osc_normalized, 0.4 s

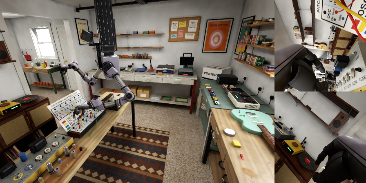R 563 -397 1259, 44 -21 -87, 83 -27 48, 7, tips 15 31 124, 22 62 125, 5 44 74, -11 40 66, -27 38 60. L 397 438 1044, 52 63 -57, -85 33 -40, 9, tips 15 -29 124, 22 -64 125, 5 -43 74, -11 -40 66, -27 -37 59. Base. Camera 221 1545 1678, -31 -87 -38, -94 35 -3

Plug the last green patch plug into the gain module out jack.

[0.000, 0.000, 0.000, 0.000, 0.000, 0.000, 0.85, 0.000, 0.000, 0.000, 0.000, 0.000, 0.000, 0.000, 0.000, 0.000, 0.000, 0.000, 0.000, 0.000, 0.000, 0.000, -0.334, -0.006, -0.596, 0.034, 0.114, 0.052, 0.81, 0.000, 0.000, 0.000, 0.000, 0.000, 0.000, 0.000, 0.000, 0.000, 0.000, 0.000, 0.000, 0.000, 0.000, 0.000, 0.000, 0.000, 0.000]
